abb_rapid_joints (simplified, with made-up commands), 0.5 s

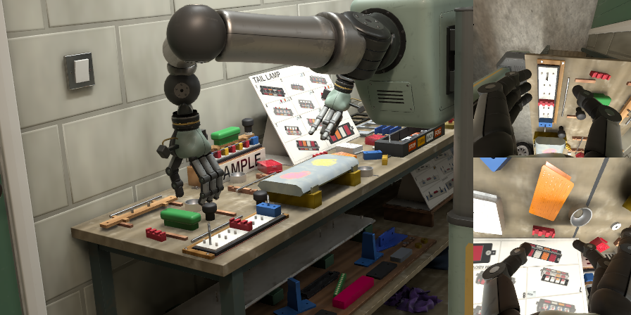R joints 105 76 -120 100 -54 0 14, 541 -451 95, 31 13 -94, -17 98 8, 69, tips 0 -44 145, 23 102 129, 0 42 147, -23 101 131. L joints 120 71 -126 123 -79 6 -41, 408 365 144, -1 -3 -100, 100 -2 -1, 68, tips 0 43 145, 23 -41 146, 0 -43 147, -23 -42 147. Torso joints 786. Base. Camera -563 1442 585, 60 -76 -25, -79 -60 -6
T_ROB_R: MoveAbsJ [105.2,76.2,-120.1,100.2,-54.5,0.4,14.2], v10, fine, tool0;
T_ROB_R: g_MoveTo 68.6;
T_ROB_R: Set_thumb [0.0,-44.2,145.2];
T_ROB_R: Set_index [23.0,102.3,129.2];
T_ROB_R: Set_middle [0.0,42.0,146.6];
T_ROB_R: Set_ring [-23.0,101.1,130.6];
T_ROB_L: MoveAbsJ [120.5,70.9,-125.5,123.3,-78.6,5.9,-41.1], v10, fine, tool0;
T_ROB_L: g_MoveTo 68.4;
T_ROB_L: Set_thumb [0.0,43.5,145.0];
T_ROB_L: Set_index [23.0,-41.3,146.4];
T_ROB_L: Set_middle [0.0,-42.7,146.7];
T_ROB_L: Set_ring [-23.0,-41.9,146.9];
Set_torso [786.1];
Set_base [0.0,0.0,0.0];

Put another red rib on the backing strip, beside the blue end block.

T_ROB_R: MoveAbsJ [100.9,74.4,-119.7,99.7,-47.3,-8.6,32.2], v80, fine, tool0;
T_ROB_R: g_MoveTo 68.5;
T_ROB_R: Set_thumb [0.0,-43.7,145.2];
T_ROB_R: Set_index [23.0,103.0,129.7];
T_ROB_R: Set_middle [0.0,42.3,146.3];
T_ROB_R: Set_ring [-23.0,103.2,128.5];
T_ROB_L: MoveAbsJ [125.2,74.9,-127.8,121.5,-81.3,5.9,-46.7], v80, fine, tool0;
T_ROB_L: g_MoveTo 68.5;
T_ROB_L: Set_thumb [0.0,44.3,145.0];
T_ROB_L: Set_index [23.0,-40.9,146.3];
T_ROB_L: Set_middle [0.0,-42.3,146.7];
T_ROB_L: Set_ring [-23.0,-42.1,147.0];
